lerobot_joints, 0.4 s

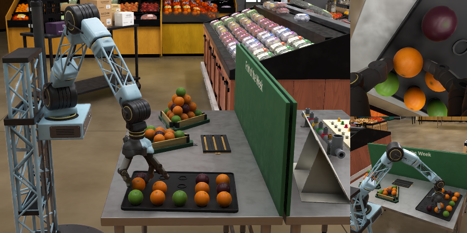R joints 61 35 8 104 -6 41 -78, 435 -542 65, 0 0 -100, 88 47 0, 49, tips 0 -38 176, 30 111 168, 0 34 178, -30 110 169. Torso joints 486. Base. Camera 487 -2325 845, 5 96 -28, 100 -5 -1
{"j1.pos": 61.1, "j2.pos": 35.2, "j3.pos": 7.6, "j4.pos": 103.7, "j5.pos": -6.4, "j6.pos": 41.4, "j7.pos": -78.0, "grip.pos": 32, "thumb_x.pos": 0.0, "thumb_y.pos": -38.0, "thumb_z.pos": 176.0, "index_x.pos": 30.3, "index_y.pos": 111.0, "index_z.pos": 168.2, "middle_x.pos": 0.0, "middle_y.pos": 34.3, "middle_z.pos": 178.2, "ring_x.pos": -30.3, "ring_y.pos": 110.0, "ring_z.pos": 168.9, "t1.pos": 485.9, "forward.pos": 0.0, "left.pos": 0.0, "turn_left.pos": 0.0}

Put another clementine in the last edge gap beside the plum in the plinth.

{"j1.pos": 61.0, "j2.pos": 27.7, "j3.pos": 10.4, "j4.pos": 109.3, "j5.pos": -4.2, "j6.pos": 43.8, "j7.pos": -79.3, "grip.pos": 23, "thumb_x.pos": 0.0, "thumb_y.pos": -32.2, "thumb_z.pos": 175.2, "index_x.pos": 30.3, "index_y.pos": 107.0, "index_z.pos": 170.3, "middle_x.pos": 0.0, "middle_y.pos": 23.0, "middle_z.pos": 175.6, "ring_x.pos": -30.3, "ring_y.pos": 107.3, "ring_z.pos": 170.4, "t1.pos": 486.0, "forward.pos": -0.1, "left.pos": 0.0, "turn_left.pos": 0.0}
